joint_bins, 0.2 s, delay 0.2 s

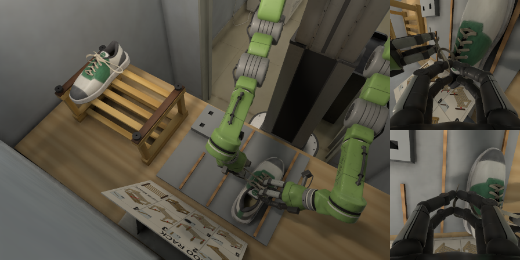R joints -12 10 56 37 74 -152 -18, 518 -64 108, -23 12 -97, -9 98 14, 0, tips 18 -4 144, 18 11 144, -18 3 142, -18 -8 143. L joints 5 -2 55 49 88 -122 -40, 554 62 129, 7 -71 -70, -6 70 -71, 0, tips 18 2 142, 18 -10 145, -18 -12 146, -18 11 146. Torso joints 753. Base. Camera 880 50 1024, -39 -30 -87, -55 84 -4

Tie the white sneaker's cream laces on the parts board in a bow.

128 129 128 126 128 127 128 0 128 128 128 128 128 128 128 128 128 128 128 128 128 127 128 128 128 128 128 0 128 128 128 128 128 128 128 128 128 128 128 128 128 128 128 128
